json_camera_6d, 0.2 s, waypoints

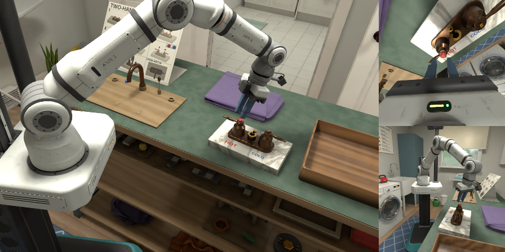R 178 -48 1086, -34 80 50, 31 60 -74, 26. Base. Camera 753, 6 -79 -61
{"arm": {"position": [0.178, -0.048, 1.086], "rotation": [0.887, 0.094, 0.452, 0.313, 0.596, -0.739], "gripper": 0.026}, "base": [0.000, 0.000, 0.000]}

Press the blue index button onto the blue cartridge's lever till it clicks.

{"arm": {"position": [0.150, -0.082, 1.089], "rotation": [0.893, 0.081, 0.443, 0.313, 0.596, -0.739], "gripper": 0.026}, "base": [0.000, 0.000, 0.000]}
